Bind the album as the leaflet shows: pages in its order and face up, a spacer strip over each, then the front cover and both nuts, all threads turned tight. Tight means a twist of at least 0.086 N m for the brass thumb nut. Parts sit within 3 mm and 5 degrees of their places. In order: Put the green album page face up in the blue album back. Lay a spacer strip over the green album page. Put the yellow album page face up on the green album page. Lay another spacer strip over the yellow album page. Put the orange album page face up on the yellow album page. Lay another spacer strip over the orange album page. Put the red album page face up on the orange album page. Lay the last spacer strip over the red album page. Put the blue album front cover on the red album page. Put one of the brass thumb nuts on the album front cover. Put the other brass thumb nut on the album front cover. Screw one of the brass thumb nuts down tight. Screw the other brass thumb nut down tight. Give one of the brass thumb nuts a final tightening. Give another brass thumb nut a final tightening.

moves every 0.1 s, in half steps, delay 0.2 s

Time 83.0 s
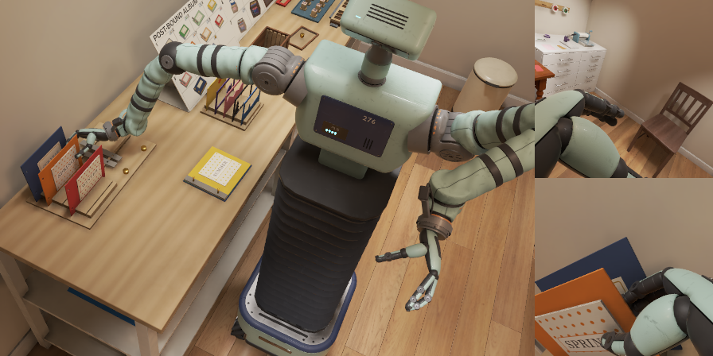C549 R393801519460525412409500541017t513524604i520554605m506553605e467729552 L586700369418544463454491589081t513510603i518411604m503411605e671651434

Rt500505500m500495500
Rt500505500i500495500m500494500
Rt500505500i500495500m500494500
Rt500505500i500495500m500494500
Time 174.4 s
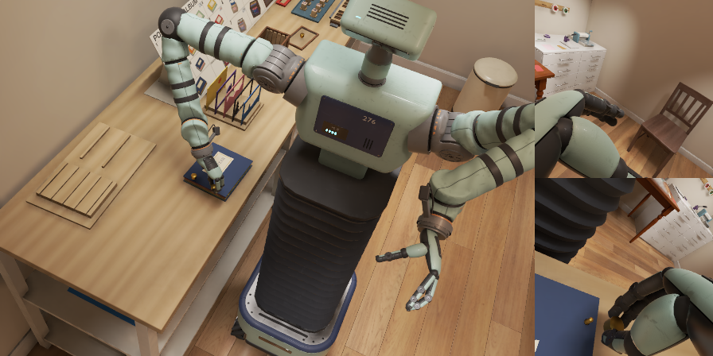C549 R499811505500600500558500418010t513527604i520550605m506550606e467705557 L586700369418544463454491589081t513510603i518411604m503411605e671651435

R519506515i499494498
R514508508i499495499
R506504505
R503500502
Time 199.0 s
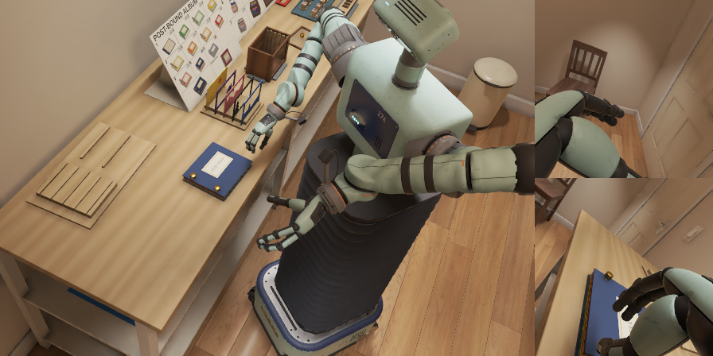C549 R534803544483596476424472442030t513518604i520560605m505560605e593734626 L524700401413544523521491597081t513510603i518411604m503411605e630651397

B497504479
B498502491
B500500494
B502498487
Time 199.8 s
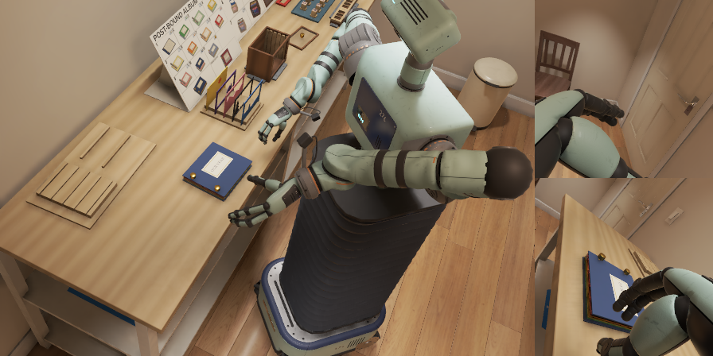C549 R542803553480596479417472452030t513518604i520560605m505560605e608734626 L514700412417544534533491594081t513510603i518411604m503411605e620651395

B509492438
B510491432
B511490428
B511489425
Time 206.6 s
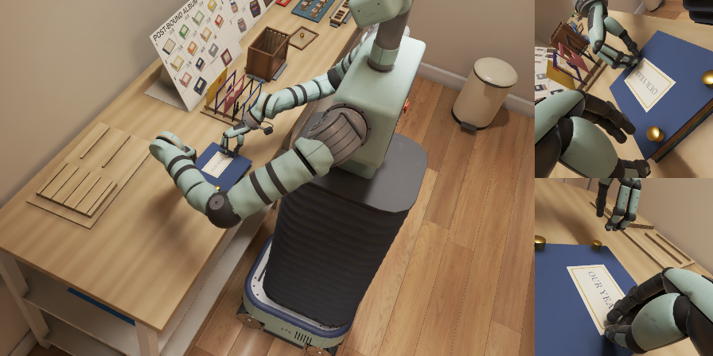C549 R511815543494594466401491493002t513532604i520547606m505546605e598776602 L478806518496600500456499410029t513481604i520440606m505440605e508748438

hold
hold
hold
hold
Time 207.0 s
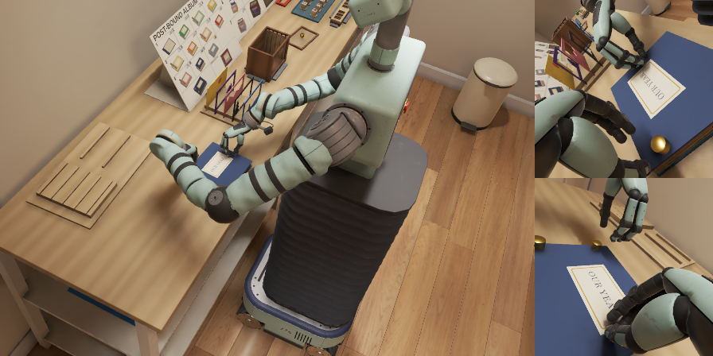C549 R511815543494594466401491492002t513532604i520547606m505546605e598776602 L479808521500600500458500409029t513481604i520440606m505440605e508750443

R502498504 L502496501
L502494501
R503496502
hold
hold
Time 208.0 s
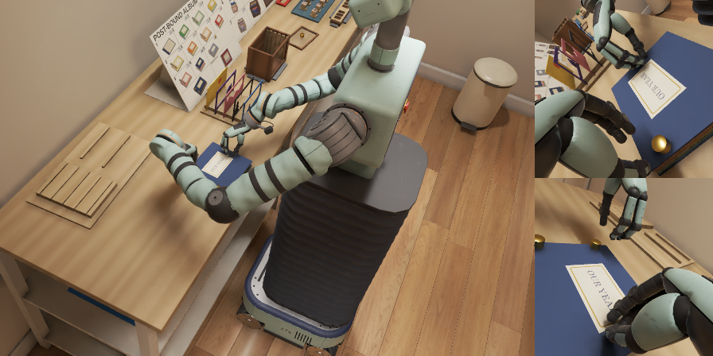C549 R512815544494594466401491493002t513532604i520547606m505546605e599776602 L479807521500600500458500409029t513481604i520440606m505440605e508750443

R502514501
R502514501t499500500
Rm500502503
hold
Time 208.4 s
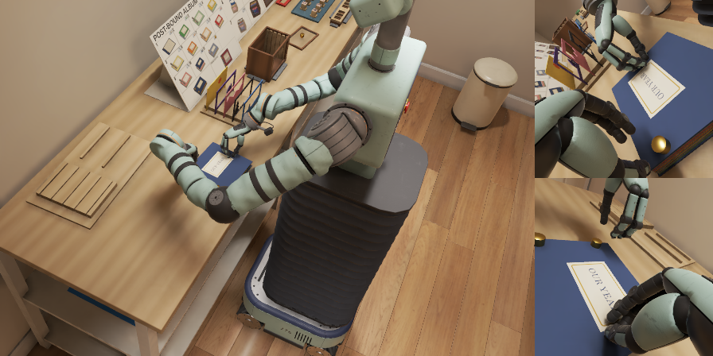C549 R511816544494594466401491492001t513532604i520547606m505545604e599776602 L479807521500600500458500409029t513481604i520440606m505440605e508750443

Rm501503503
R504516501
Rm501505504
L510504497
Rm500505504 L522520491
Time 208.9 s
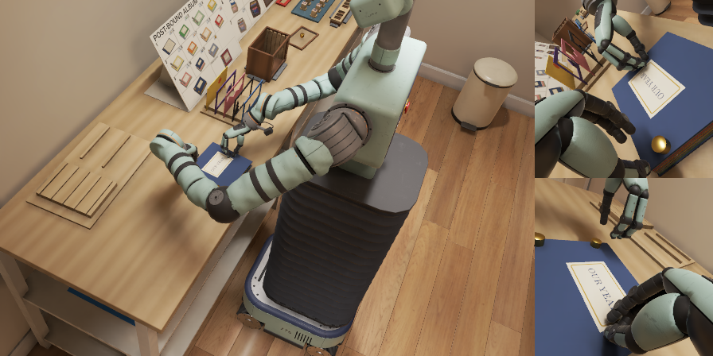C549 R511816544494594466401491492001t514532604i520547606m506545604e599776602 L479807521500600500458500409029t513481604i520440606m505440605e508750443

Rm500506504 L522530491t500498500i500502500m500501500
Rt498500501 L512532497t500493499i500504499m500503499
Rm500507505 L504522501t500498500i500502500m500501500
L502508501t500493499i500504499m500504499
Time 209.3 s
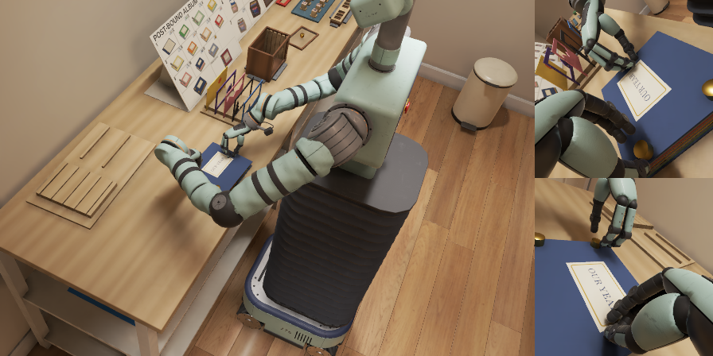C549 R511816544493594466401490492001t513532604i520547606m505545604e599776602 L482813519500600500458500409026t513480604i520442605m505441605e510753442

Rt498500500m500507505 Lt500502500i500499500m500500501
Rm500508505
L500498500t500504501
Rt497499500m500509505 Li500504501m500505500
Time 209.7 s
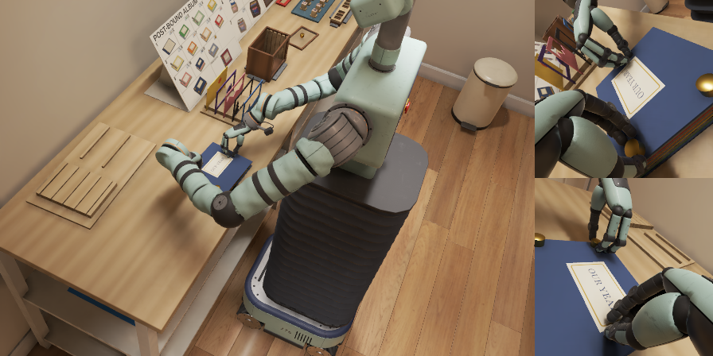C549 R511816544493594466401490492001t513532605i520547606m505545604e599776602 L483815519500600500458500409021t513477604i520444605m505443605e511753442

Li500504501
Rt497499499m501510505 Li500505500m500506499
Li500507500m500506500
Li500507500m500505500
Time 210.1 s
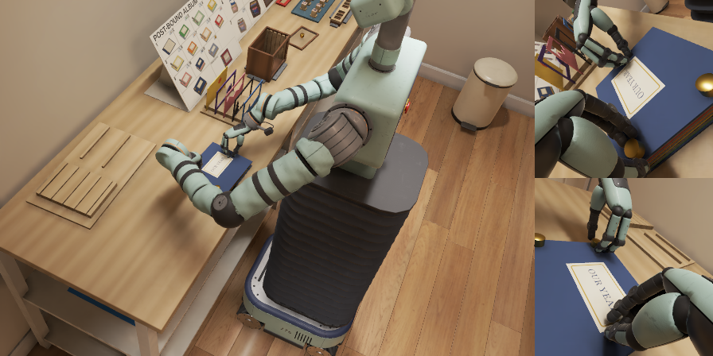C549 R511816544493594466401490493001t513532605i520547606m505545604e599776602 L483815519500600500458500409021t513480605i520446606m505447605e511753442

Rm501511506 Li500506500m500505500
Rt499499500 Li500502499m500506500
Rm501512506 Lt500495499i500504498m500502499
Lt501490498i499506498m500503498
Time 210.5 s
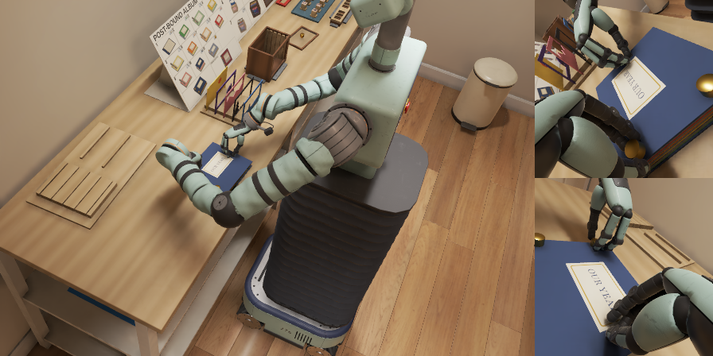C549 R511816544493594466401490493001t511532604i520547606m505545604e599776602 L483815519500600500458500409017t513480605i520451606m505451606e511753442

Rt500499500m500513506 Lt501484496i498509497m500505496
Rt501499501 Lt501485496i498509497m499507496
Lt501485495i498510496m499508496
Rm500514507 L498498499500522500500t501486496
Rt501499501 L498498499500564500500i498510496
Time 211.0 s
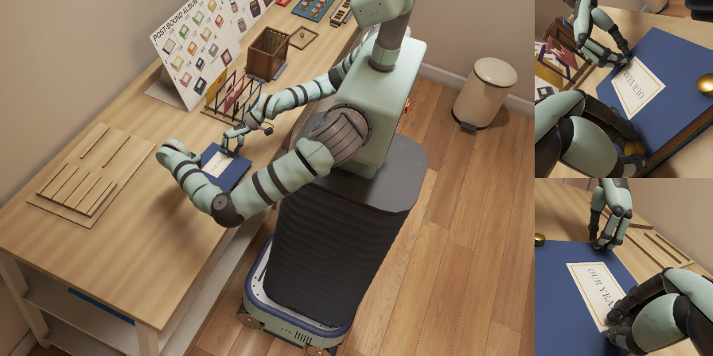C549 R511816544493594466401490493002t511532604i520547606m505545604e599776602 L483815519500600500458500409010t513475604i520452606m505453605e511753442

R502518501m501514507 L500498500500592500500m500507497
Rt501499500 L499498502498600499500
L497496500498602499500
Rt501499500m501515506 L497496500500602500500
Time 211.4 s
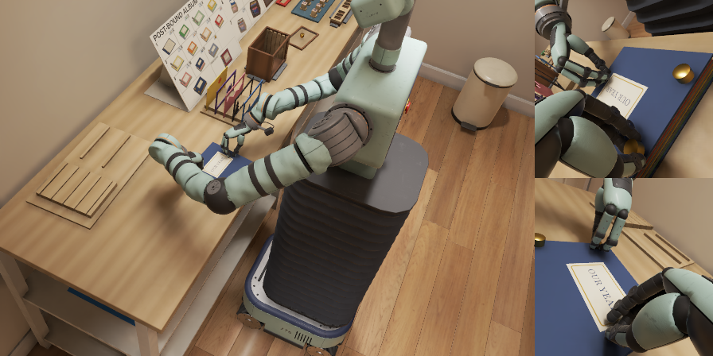C549 R511815544493594466401490493002t512532605i520547606m505546605e599776602 L483815519500600501425500434009t512474604i521453605m505453605e504748452

Rt501500500 L497498500499602502500
L497496500499602502500
Rt500501500m501515507 L498496503497602500500
Rm501516507 L498496503497602500500e502478560
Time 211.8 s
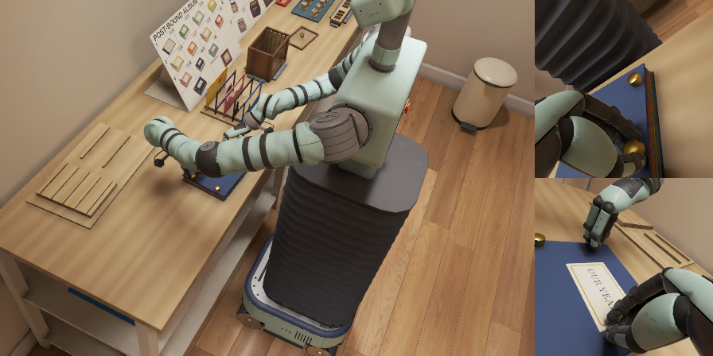C549 R511816544493594466401490493002t513531605i520547606m505546605e599776602 L483815519500600501401500515009t513474604i521453605m505453605e498738477

L498496503499602502500
L499496502499602502500
Rm500516507 L499496502499602502500
L498496503500602500500
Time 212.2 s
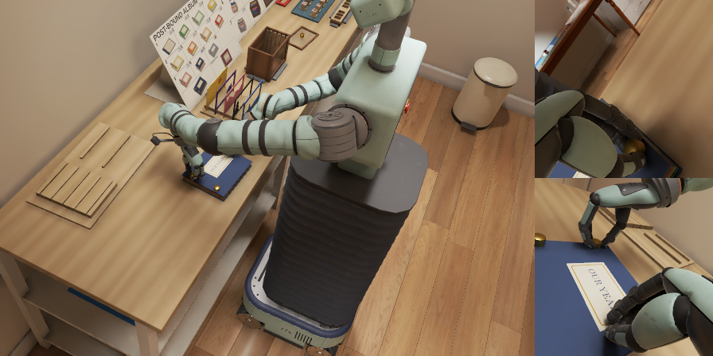C549 R511816544493594466401490493002t513532605i520547606m505546605e599776602 L483815519500600500440500580009t513474604i521452605m505453605e498732486

L499496504500602500500
Rm500517507 L500496503500602500500i497511496
Rm501517507 L500496503500582500500t501494498i498506498m500504498
L503496502500546500500t500501500i500501500m500501500e495488494
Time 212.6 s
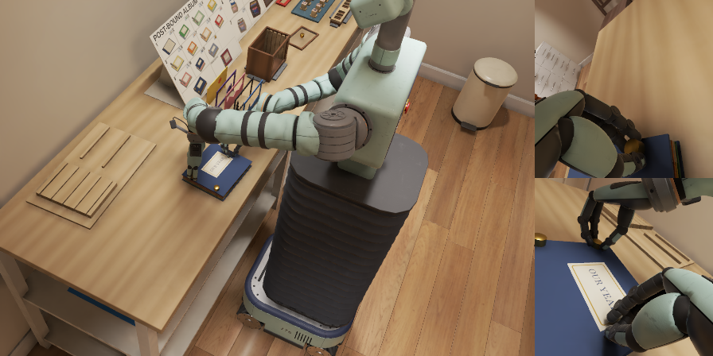C549 R511815544493594466401490493002t513532605i520547606m505546605e599776602 L482815519500600500504500600009t513474604i521452605m505453605e497726487

L503496502500496500500i500499500m500499500
L500498503500442500500t500501500i500499500m500498500
L500498503500410500500t500502500i500498499m500498499
L502498501501400498500t500503500i500498499m500498499
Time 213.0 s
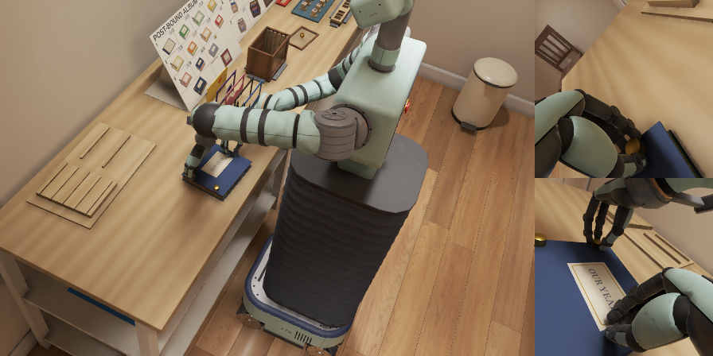C549 R511815544493594466401490493002t513532605i520547606m505547605e599776602 L482815519499600500530500595012t513476604i522450606m505451606e496725487

R503518500501500496500 L503500500501400498500t500504500i500492499m500493499
L501498498500400500500t500502500i500492499m500492499
L498498499500400500500i498495500m500494500
L498500499500400500500i498499500m500498500
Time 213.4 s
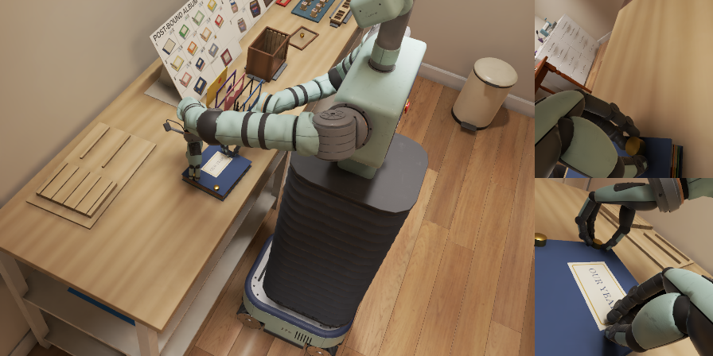C549 R511815544493594466401490493002t513532605i520547606m505547605e599776602 L483815519500600500465500593018t513478604i522447605m505448605e498730488

L500500497500402500500
L500498497502402501500e500532434
L498498499502402501500
L498500499502400501500
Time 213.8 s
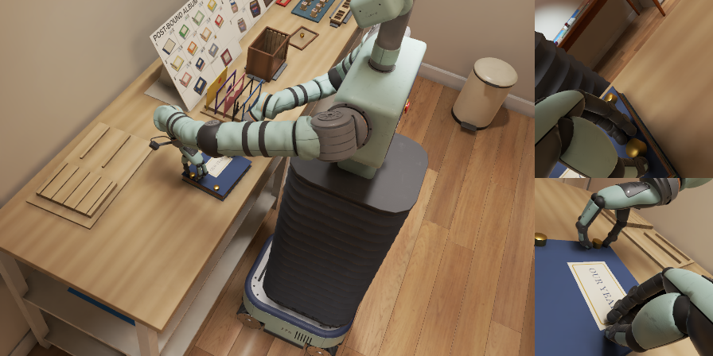C549 R511815544494594466401491493002t513532605i520547606m506547605e599776602 L483815519500600499409500542024t513479604i520442605m505442605e499736482

L500500497503400500500
L500498497503400500500
Rm500515506 L500498500502400501500t500496500i500504500m500504500
L500498500502400501500e551548408
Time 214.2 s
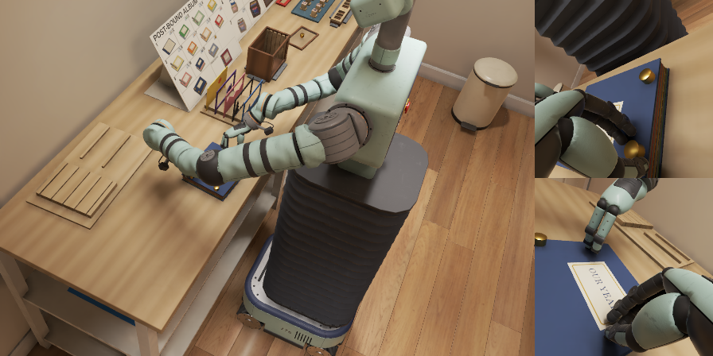C549 R511815544494594466401491493002t513532605i520547606m505547605e599776602 L483815519500600499406500467024t513479604i520443605m505443605e500744463

L500496500503420502500i500504500
L499496502503456502500t500497500i500504500m500504500
L499498502502482501500t500497500i500504500
Lt500499500i500504500m500504500
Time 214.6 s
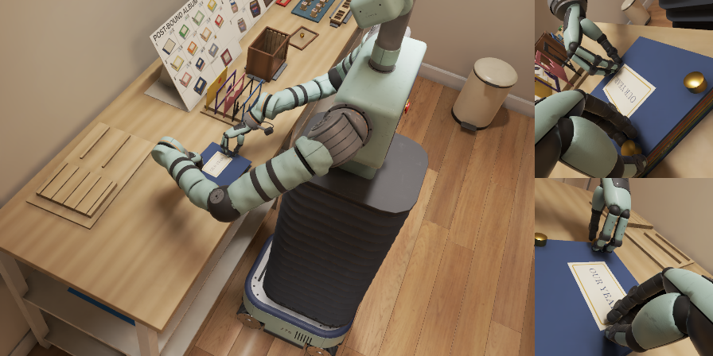C549 R511815544494594467401491493002t513532605i520547606m505547605e599776602 L483815519501600499451500413017t513475604i520446605m505446605e509753444

Rm501514506 Lt500502500i500504500m500499500
Li500504500
Li500505500
Lt500495499i499502499m500503499
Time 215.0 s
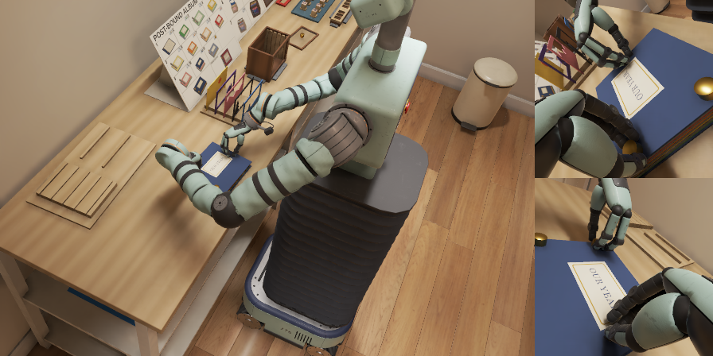C549 R511815544494594466401490493002t513532605i520547606m505548605e599776602 L483815519500600500458500409013t513475604i520450605m505448605e511754442

Rm501513506 Lt501489497i499504498m500506498
L497500500t501485496i498505497m500507498
L497500500t500490497i499504498m500505498
Rm500513506 Lt500491498
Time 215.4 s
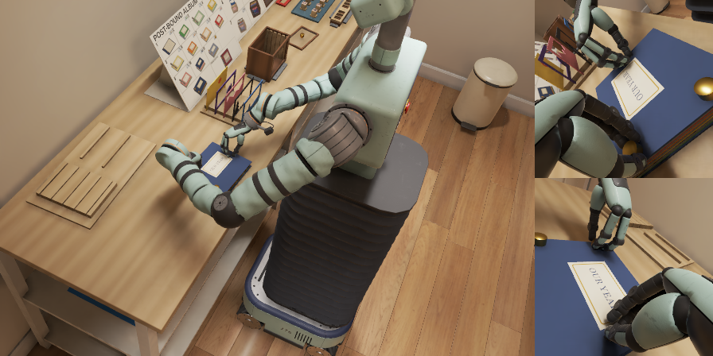C549 R511815544493594466401490493002t513532605i520547606m506548605e599776602 L483815519500600500458500409011t513474604i520452605m505449604e511754442

Lt500490497i499505498m500505498
Lt500488496i499506498m500506498
L497500500500508500500t500487496i499507498m499507498
Rm500512506 L499500502500544500500
L499500502500580500500m499507497
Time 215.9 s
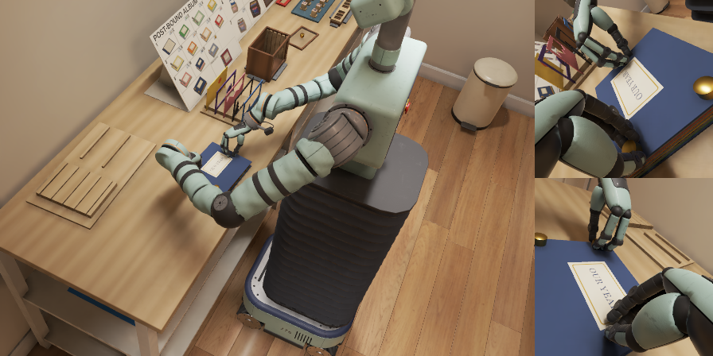C549 R511815544493594467401490493002t513532605i520547606m505548605e599776602 L482815519500600500457500410010t514473604i520452605m506449605e511754442

L499500502500598500500
L498498503500602500500
Rm501512506 L498498503498602499500
L500498503497602500500t497487495i499504498
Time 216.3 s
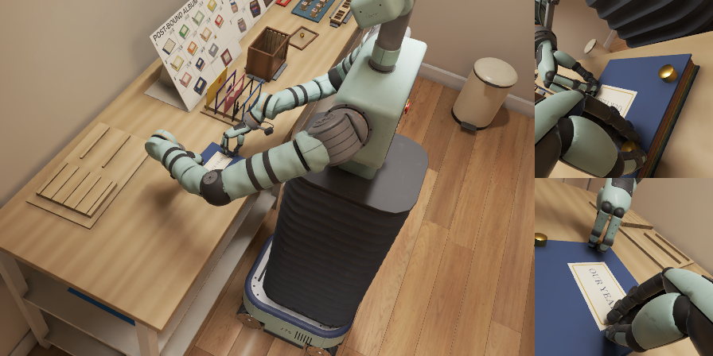C549 R511815544493594467401490493002t513532605i520547606m505547606e598776602 L482815519500600501409500458008t515472604i520454605m504451604e501745459

L500498503499602502500
L502498504498602499500
L502498504497602500500
L504498505499602502500
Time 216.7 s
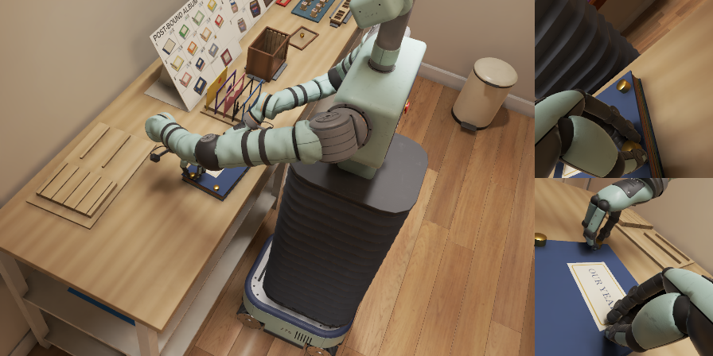C549 R511815544493594467401490493002t513532605i520547606m505546605e598776602 L482815519500600501403500524008t516472604i520453604m504451604e498739475

L505498504498604499500
Rm501513506 L505498504498602499500t495487496m501505498e497478523
Rm500513505 L505498504500602500500
L503498502500602500500
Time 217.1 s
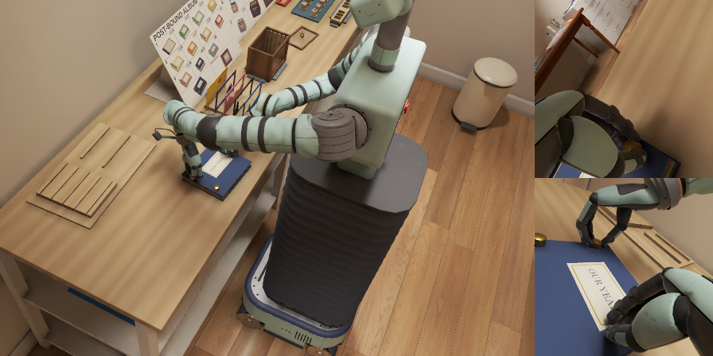C549 R511815544494594466401491493002t513532605i520547606m506546606e599776602 L482815519500600500456500590008t516472604i520453605m505450604e498731487

L504498501498602499500
R503516500 L507498500498596499500t497491497i499504499m499505498
R503516500 L506498499500564500500t499497499i500501499m500502499
Lt501501500i500499500m500500499
